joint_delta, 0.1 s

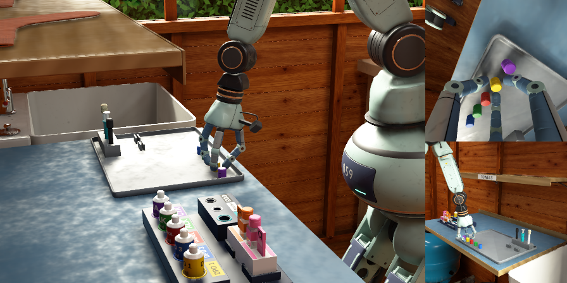R joints 12 24 130 28 8 -40, 393 -78 25, 20 0 -98, 98 2 20, 31, tips 0 -23 146, 20 12 147, -21 12 147. Torso joints 286. Base. Camera 778 1164 512, -27 -91 -32, -96 29 -1

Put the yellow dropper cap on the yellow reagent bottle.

R500500500499500501494t500504500i496497500m505498500 B500500500
